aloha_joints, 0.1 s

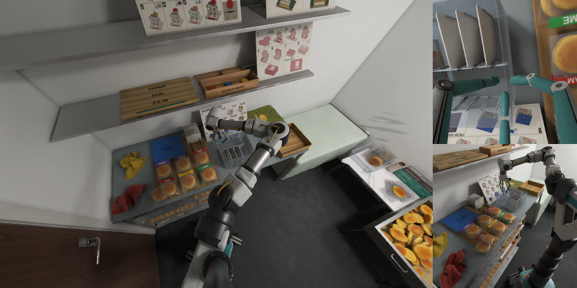R joints 60 119 -72 120 94 -83 1, 204 -665 187, -13 -6 -99, 99 2 -13, 21, tips 0 -17 200, 14 8 200, -14 8 200. Torso joints 434. Base. Head -68 56. Camera 4 -78 1097, 21 -51 -84, -93 -37 0
[1.047, 2.070, -1.256, 2.087, 1.646, -1.442, 0.025, 0.12, 0.000, -0.017, 0.200, 0.014, 0.008, 0.200, -0.014, 0.008, 0.200, 0.434, 0.000, 0.000, 0.000, -1.190, 0.982]

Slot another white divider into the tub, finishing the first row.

[1.003, 1.960, -1.218, 2.092, 1.534, -1.444, 0.339, 0.12, 0.000, -0.017, 0.200, 0.015, 0.008, 0.200, -0.015, 0.008, 0.200, 0.434, 0.000, 0.000, 0.000, -1.188, 0.982]
